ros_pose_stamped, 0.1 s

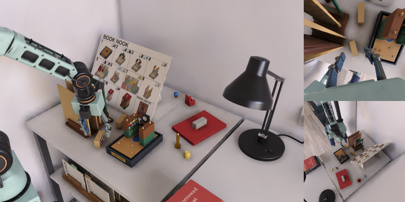R 380 38 74, 15 14 -98, 69 -73 0, 73. Base. Camera 25 -810 817, 48 67 -57, 80 -60 -3
pose: {position: {x: 0.3797, y: 0.0376, z: 0.0739}, orientation: {x: -0.924, y: -0.368, z: -0.097, w: 0.038}}
gripper: {position: 0.0728}
base: {forward: 0.0000, left: 0.0000, turn_left: 0.000}

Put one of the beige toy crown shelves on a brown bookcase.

pose: {position: {x: 0.3796, y: 0.0376, z: 0.0709}, orientation: {x: -0.924, y: -0.368, z: -0.097, w: 0.039}}
